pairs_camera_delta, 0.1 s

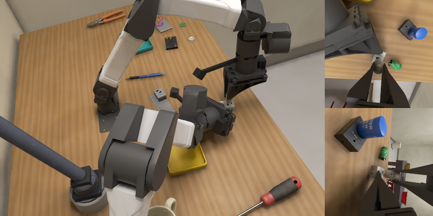R 170 -10 916, 73 -17 66, 18 -88 -44, 0. L 188 -41 892, 11 66 74, -15 -73 67, 20. Camera 714, -14 -66 -73

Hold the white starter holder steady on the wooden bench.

R: position x=+0 y=+0 z=+0 rotation rx=-0.1 ry=+0.0 rz=+0.0 | L: position x=+1 y=+0 z=+0 rotation rx=+0.0 ry=+0.1 rz=-0.1 grip=-3
